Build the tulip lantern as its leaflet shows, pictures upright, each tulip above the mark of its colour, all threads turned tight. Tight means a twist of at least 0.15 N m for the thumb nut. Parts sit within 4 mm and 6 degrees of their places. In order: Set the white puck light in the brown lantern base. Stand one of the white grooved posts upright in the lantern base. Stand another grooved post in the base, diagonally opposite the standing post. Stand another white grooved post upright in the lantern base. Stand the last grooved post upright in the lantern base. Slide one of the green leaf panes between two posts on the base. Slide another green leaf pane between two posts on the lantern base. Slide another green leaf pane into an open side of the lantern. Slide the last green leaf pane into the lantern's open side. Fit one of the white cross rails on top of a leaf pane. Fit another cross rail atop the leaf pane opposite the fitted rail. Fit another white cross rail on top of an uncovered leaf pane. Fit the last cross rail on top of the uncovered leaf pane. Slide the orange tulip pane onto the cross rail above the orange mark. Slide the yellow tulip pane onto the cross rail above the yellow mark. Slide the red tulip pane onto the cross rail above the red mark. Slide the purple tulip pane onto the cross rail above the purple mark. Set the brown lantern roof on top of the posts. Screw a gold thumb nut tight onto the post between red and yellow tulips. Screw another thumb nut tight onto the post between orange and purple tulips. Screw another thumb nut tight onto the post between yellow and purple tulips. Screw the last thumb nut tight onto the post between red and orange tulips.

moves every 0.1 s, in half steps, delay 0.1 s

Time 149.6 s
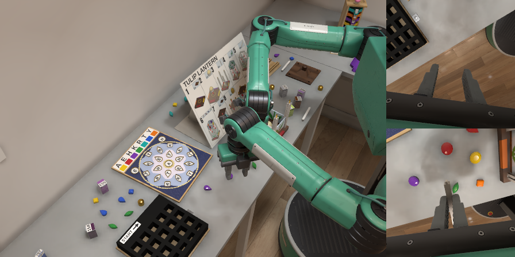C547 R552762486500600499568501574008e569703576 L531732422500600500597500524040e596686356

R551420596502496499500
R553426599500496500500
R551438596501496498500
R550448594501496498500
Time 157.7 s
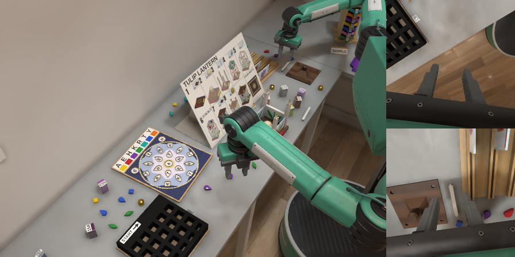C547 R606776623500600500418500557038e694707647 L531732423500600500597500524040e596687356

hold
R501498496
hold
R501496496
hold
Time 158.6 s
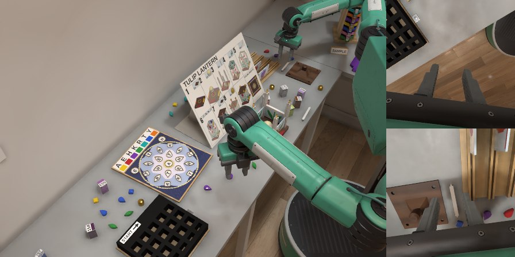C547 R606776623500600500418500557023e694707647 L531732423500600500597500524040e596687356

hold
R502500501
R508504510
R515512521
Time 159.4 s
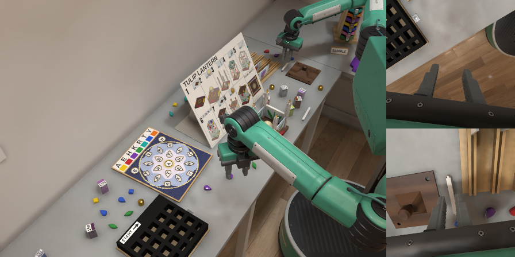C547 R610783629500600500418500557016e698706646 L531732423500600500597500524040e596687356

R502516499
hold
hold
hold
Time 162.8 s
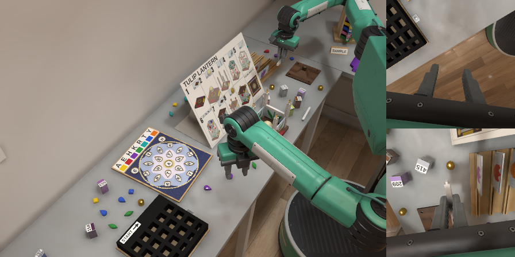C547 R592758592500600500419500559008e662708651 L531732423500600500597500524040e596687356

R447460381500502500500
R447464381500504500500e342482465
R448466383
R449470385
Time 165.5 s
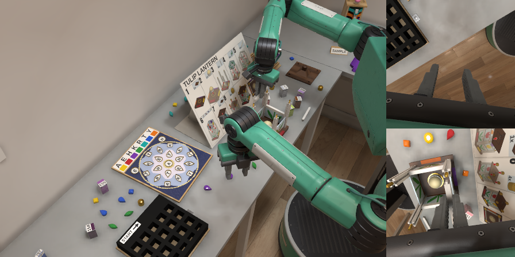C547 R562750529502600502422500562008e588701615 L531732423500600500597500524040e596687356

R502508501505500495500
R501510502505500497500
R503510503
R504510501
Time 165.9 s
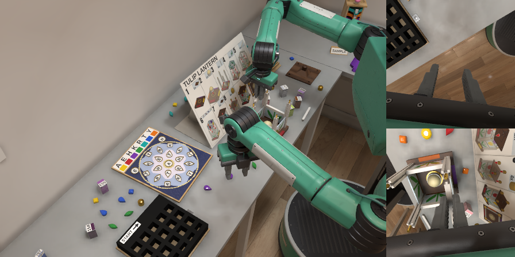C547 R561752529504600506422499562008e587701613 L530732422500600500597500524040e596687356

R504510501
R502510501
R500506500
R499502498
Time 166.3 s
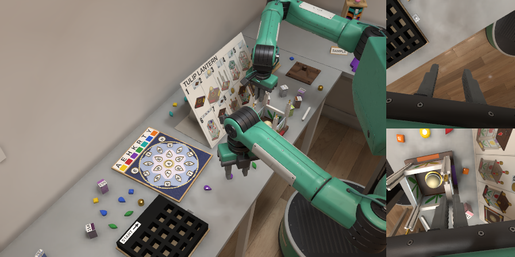C547 R562754529504600506422499562008e587702613 L531732422500600500597500524040e596687356

R501500498498500501500
R502502501493500504500
R502502501492500506500
R504502501492500506500
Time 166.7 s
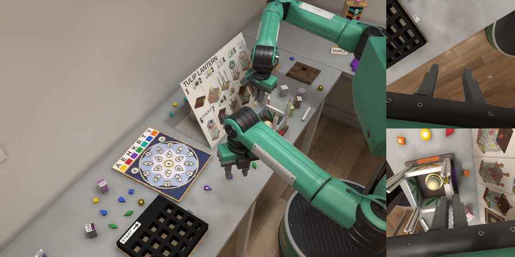C547 R561755529502600503422500562008e588703615 L530732422500600500597500524040e596687356

R504502501495500505500
R502500501
hold
hold
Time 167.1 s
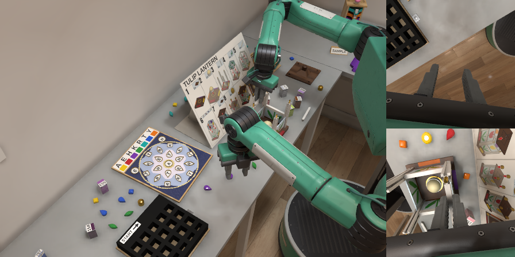C547 R561756529499600500422499562008e590704616 L531732423500600500597500524040e596687356

R502500501
R503514503
R503532503
R502552501
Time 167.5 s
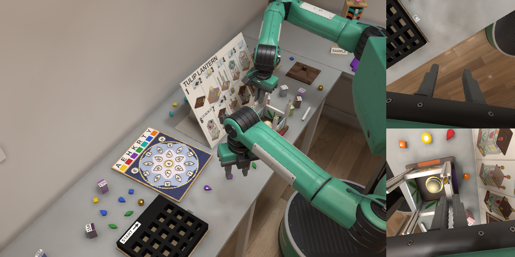C547 R562758529500600500422500562008e590706617 L531732422500600500597500524040e596687356

R502564501
R502556501498500501500e501526498
R502538501e501516498
R504520501e499510496
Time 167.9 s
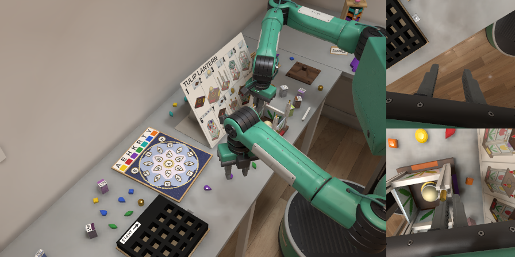C547 R561770529499600500422500562008e590711617 L530732423500600500597500524040e596687356

R502508501500500500510e497504495
R500500500500500500508
hold
hold
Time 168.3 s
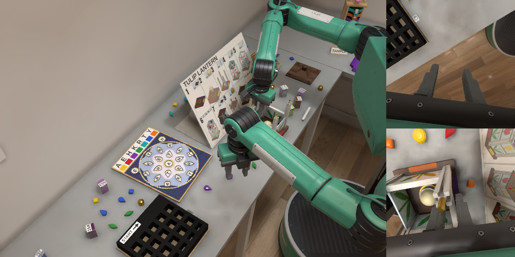C547 R561772529500600500422500562016e590712617 L530732422500600500597500524040e596687356

hold
hold
R502486501 L510484501500490500500
R502468501 L523470500500476500500
R504442501 L549474501499458502500
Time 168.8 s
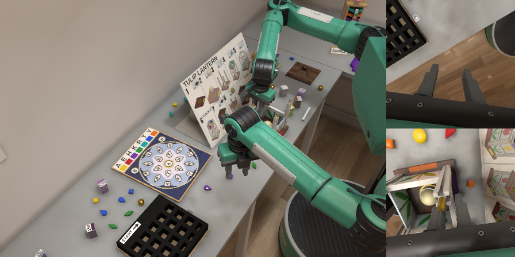C547 R561770529500600500422500562016e590710617 L532730423500600500596500529040e597686355

R504420501 L572488500499440502500
R502400501 L585506499500434500500e539494469
R500392500 L585518499500436500500
R500396500 L568520499500450500500
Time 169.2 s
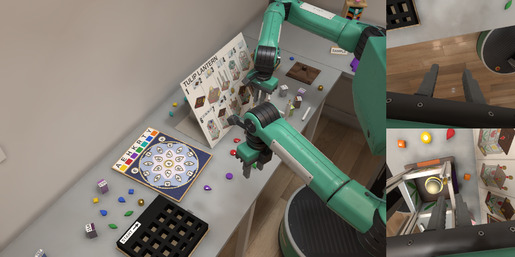C547 R562752529499600499422500562016e590701617 L547729422500600500574500567040e606685348

R500410500 L548512500500468500500
R500436500e498466491 L526504503501484498500
R502462501 L510500503
R501482502
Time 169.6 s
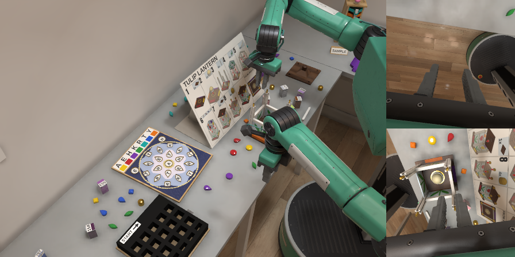C547 R561735529499600499422500562016e590694616 L556732422500600500559500581040e609685346

hold
R502498501
hold
hold
B500501495
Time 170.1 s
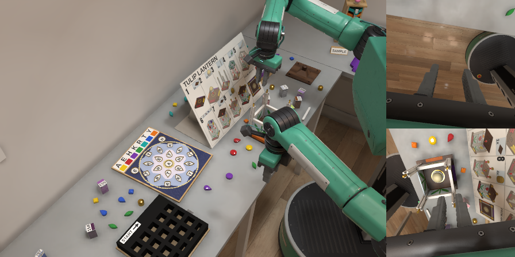C547 R561733529500600499422500562016e590693616 L556732422500600500559500581040e609686346

B501503486
B501506475
B502508466
B502510457
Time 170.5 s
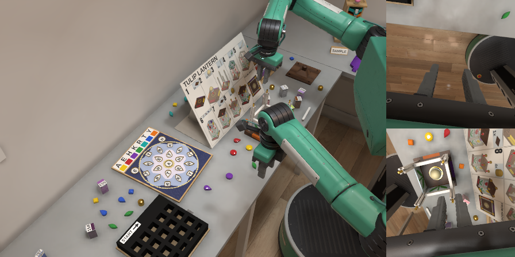C547 R564734535500600499426500568016e599693619 L551732429500600500564500577040e599686349

B503512449
B503513441
B504514435
B504516430
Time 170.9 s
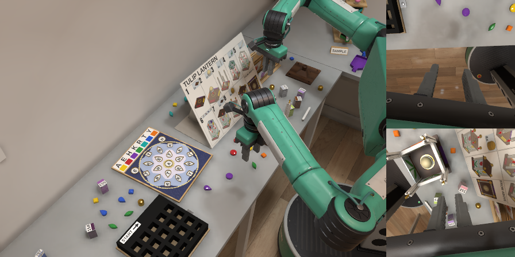C547 R572734549499600500439500579016e621693626 L541732447500600500577500564040e574686360

B505517425
B505518422
B505518421
B505518420
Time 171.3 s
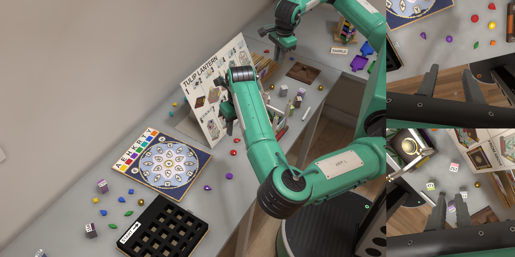C547 R587734566499600500459500591016e652693629 L532732474500600500590500545040e544686381

B505517421
B504517423
B504516428
B504515433
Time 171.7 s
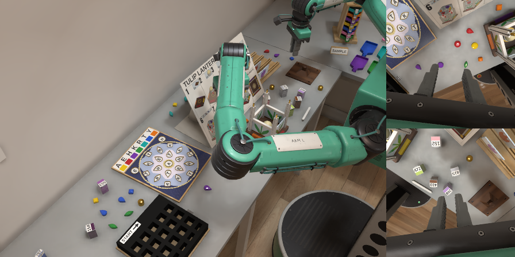C547 R603734578499600500479500598016e677693627 L531732499500600500597500525040e526686402

B504514438
B503513445
B502511453
B502508463
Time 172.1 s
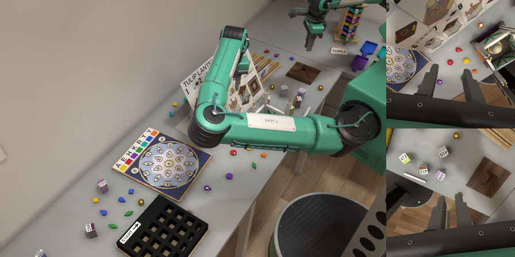C547 R620734585499600500499500600016e705693617 L533732522500600500600500506040e508685432

B502506472
B501504481
hold
hold
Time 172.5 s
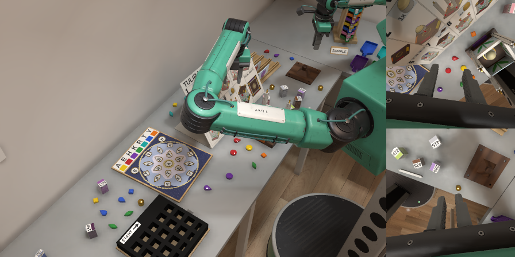C547 R626734587499600500505500600016e713693614 L535732529500600500600500500040e505685441

hold
hold
hold
R500500484500492500500
R499508463500482500500
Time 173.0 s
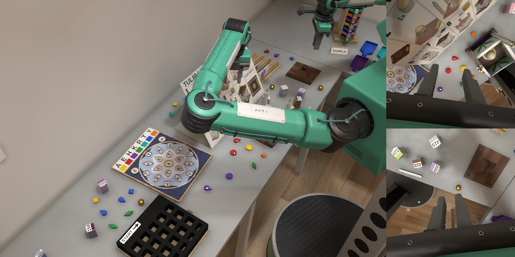C547 R625734586499600500504500600016e712693614 L535732529500600500600500500040e505686441

R497536441500466500500
R497568425500452500500
R497590417500440500500
R495596416498434499522
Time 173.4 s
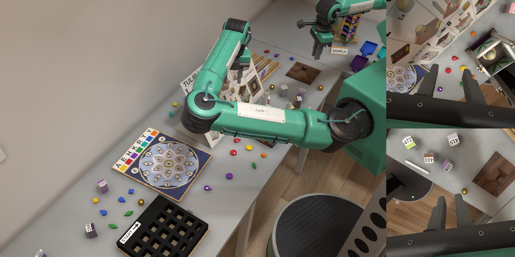C547 R624744573500600500475500597016e704700615 L535732528500600500600500500040e505686441

R496596414498432499500e442550501
R496594414499432502500
R496586412499438502500
R498574415500450500500
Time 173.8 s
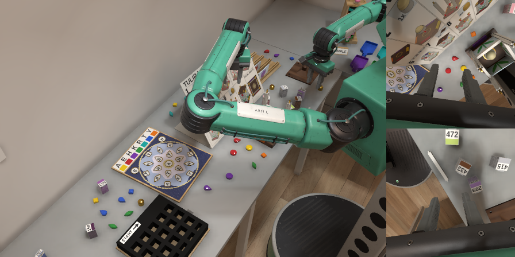C547 R622766554500600500430500572038e689711614 L535732528500600500600500500040e505686441

R499548434500466500500
R499524456498480501500
R502508478
hold
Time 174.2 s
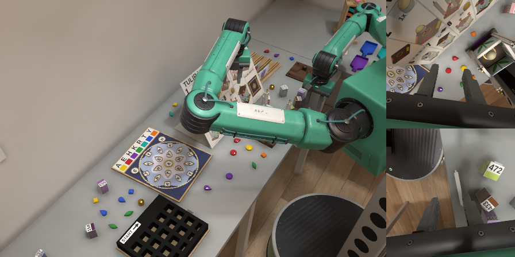C547 R621775541500600500416500554038e680717612 L535732528500600500600500500040e505686441

R502498501
hold
hold
hold
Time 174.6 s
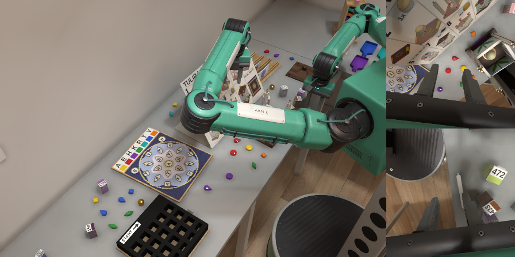C547 R621775541500600499416500554038e680717612 L535732528500600500600500500040e505686441

R502500499500500500478
hold
hold
R502498501
R500502506
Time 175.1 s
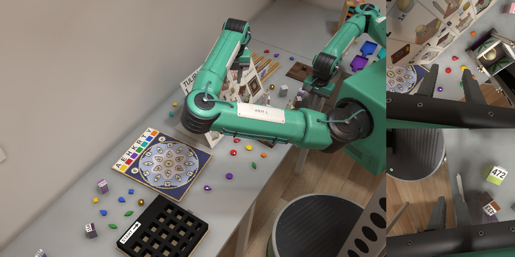C547 R621776541500600499416500554016e680717612 L535732528500600500600500500040e505686441

R499508518502498501500
R498522531
R497538536500498500500
R497546528500498500500
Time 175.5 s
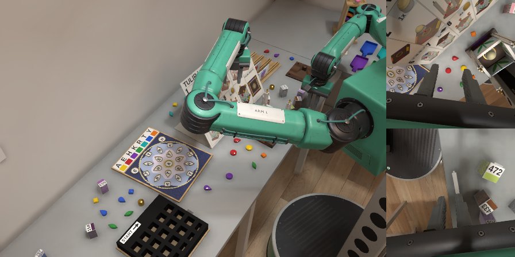C547 R620779546500600500415500553016e684719613 L535732528500600500600500500040e505686441

R498540514
R501526502
R502510499
hold
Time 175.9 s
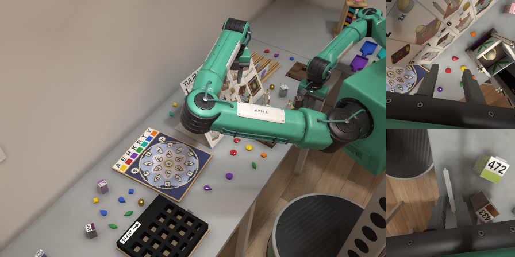C547 R620787549500600500415500552016e685723613 L535732528500600500600500500040e505686441

hold
hold
R502500501
R502506501
R502510499
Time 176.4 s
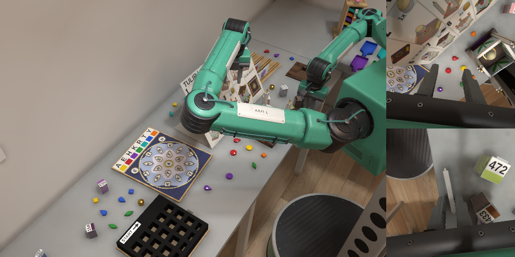C547 R620788549500600500415500552016e686723613 L535732528500600500600500500040e505686441

R502510499
R502508499
R502508499
R502508499
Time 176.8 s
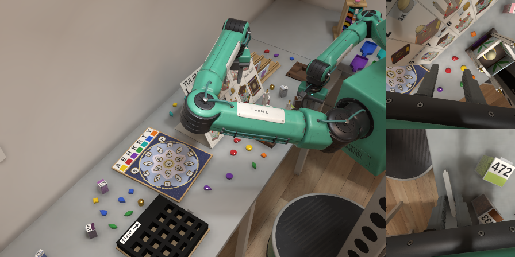C547 R620790549500600500415500552016e686725612 L535732528500600500600500500040e505686441

R502508501
R500510500
R502510499
R502508499
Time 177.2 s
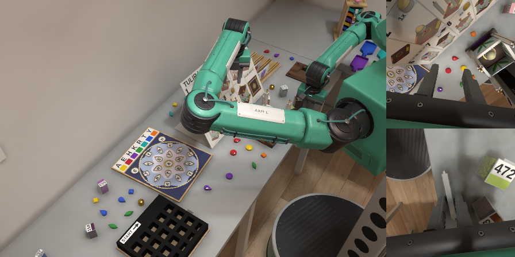C547 R620792549500600500415500552016e686726612 L535732528500600500600500500040e505686441

hold
R502502499
R502500499500500500484
hold
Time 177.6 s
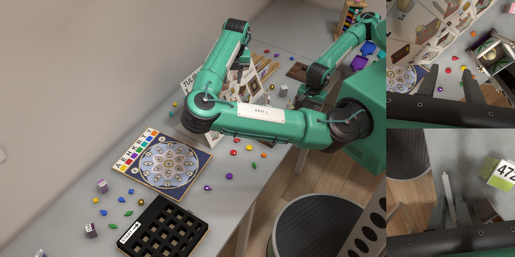C547 R620793549500600500415500552012e686727612 L535732528500600500600500500040e505686441

hold
hold
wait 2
R502484501e499486502
R502462501e499472504
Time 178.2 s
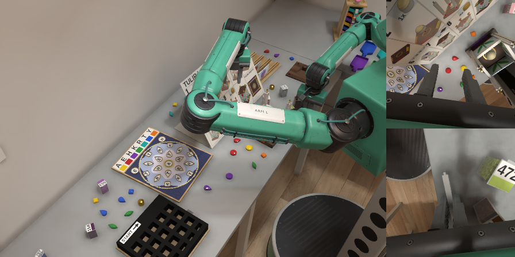C547 R620792549500600500415500552008e685725612 L535732529500600500600500500040e505686441

R501430498e497458505
R497402495500502500500e494446507
R490386489500504500500e481436501
R482380483500506500500e468430496
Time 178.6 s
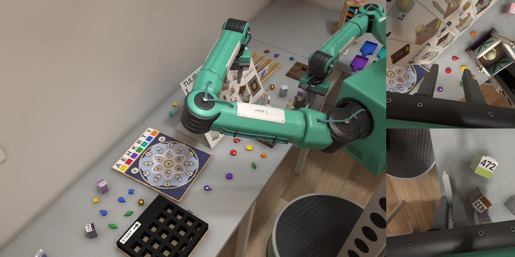C547 R619772548500600500416500554008e683714613 L535732528500600500600500500040e505685441

R468384471500506500500e449430489 Le499500502
R455392459500506500500
R441408447501508498500
R431426439500508500500
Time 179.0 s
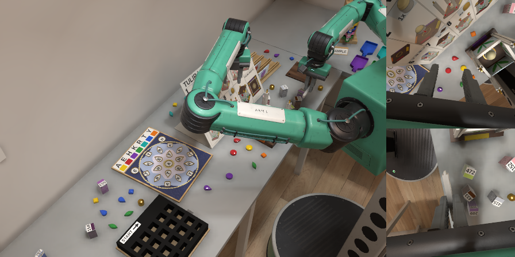C547 R609749540500600500419500558008e669699608 L535732528500600500600500500040e505685441

R424448428500508500500
R418470425500506500500
R420498425499506502500
R428522434
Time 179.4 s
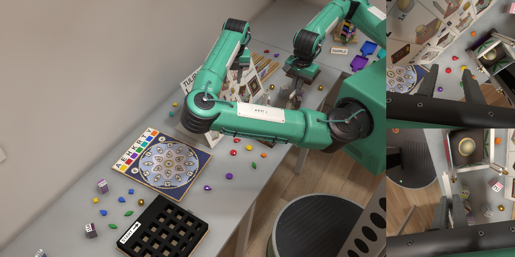C547 R591742524501600500422501562008e647694596 L535732528500600500600500500040e505685441

R453532457499502502500
R478532480499502502500
R494520492499502502500
R501506498
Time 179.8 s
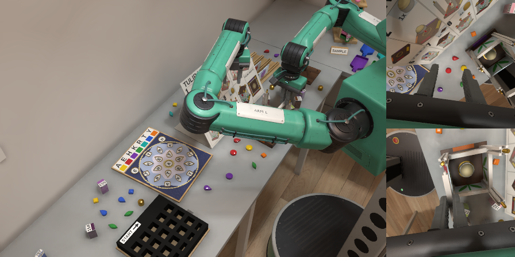C547 R584748518500600500423500563008e639697590 L535732529500600500600500500040e505685441

hold
hold
hold
R504498501
hold
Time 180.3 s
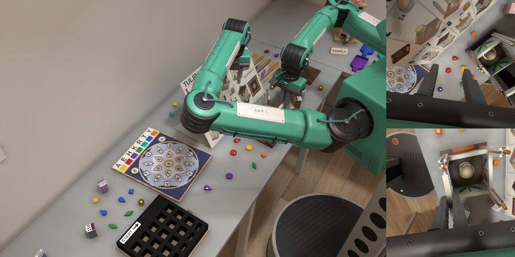C547 R583748518500600500423500563008e639697591 L535732528500600500600500500040e505685441

R504498501
hold
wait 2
R503498497502500501500
R504500493502498501500
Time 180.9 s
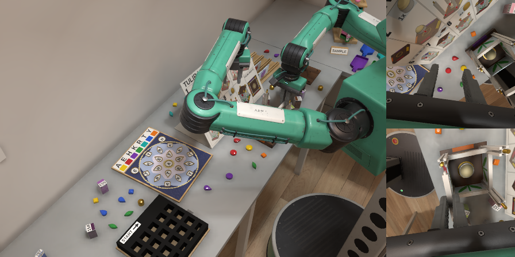C547 R584748518500600500423500563008e639696590 L535732528500600500600500500040e505685441

R502504492504496499500
R501506496507498496500
R502508499508500494500
R504510499505500495500
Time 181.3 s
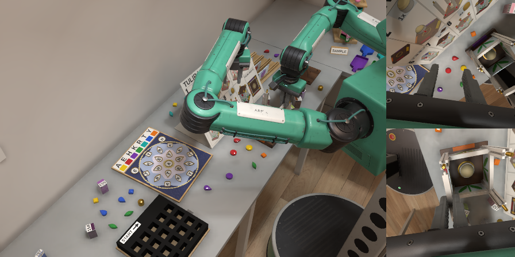C547 R584750517503600505422499562008e636696588 L535732528500600500600500500040e505685441

R504510499505500497500
R504508501
R502508501
R502510501
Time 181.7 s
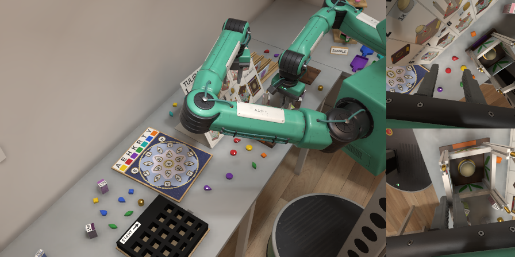C547 R584752517505600507422499562008e635696587 L535732528500600500600500500040e505685441

R504510499
R502506499
R501502496
R501502496497500503500
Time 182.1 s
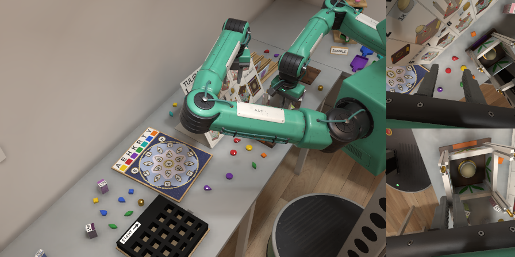C547 R584754517505600507422499562008e635697587 L535732528500600500600500500040e505685441

R501502498492500506500
R502502501490500506500
R504504501492500506500
R504502499495500505500
